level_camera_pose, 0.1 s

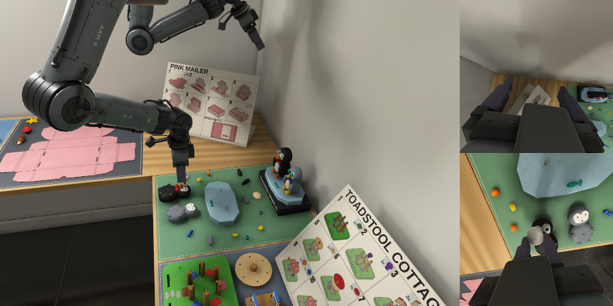R -134 658 766, 0 100 0, 21 0 -98, 29. L 123 334 1203, 55 83 8, 15 0 -99, 94. Base. Camera 1514, 3 59 81, 100 -5 0
R466665442500600500521500402029 L531583551555583508515500401094 B500500500

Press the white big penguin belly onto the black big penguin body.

R459665436500600500526500403001 L531583551555583509515500401094
